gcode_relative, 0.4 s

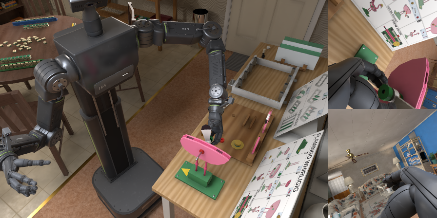R 345 -409 385, 67 70 -24, 73 -58 35, 81, tips 13 -10 103, 18 89 104, 3 90 105, -11 90 102, -24 88 86. L 531 138 219, 22 -97 2, -46 -9 88, 34, tips 13 -16 104, 20 -62 105, 5 -63 105, -8 -33 56, -18 -33 49. Base. Camera 868 -387 981, -54 47 -70, 69 73 -4

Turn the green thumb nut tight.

T2 G91 G1 X0.1 Y0.4 Z0.6 A-0.7 B3.9 C0.2 S34.7
